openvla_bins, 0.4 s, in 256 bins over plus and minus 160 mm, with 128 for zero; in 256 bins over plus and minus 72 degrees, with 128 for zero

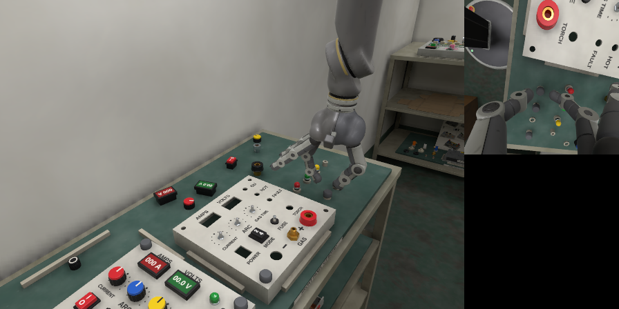R 227 54 750, 0 87 49, -87 -24 43, 29, tips 0 -27 176, 30 124 158, 0 25 178, -30 125 157. Base. Camera 501, -5 -88 -48

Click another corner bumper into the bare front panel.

135 135 143 127 128 128 50 128 128 128 128 128 128 128 128 128 128 128 128 128 128 128
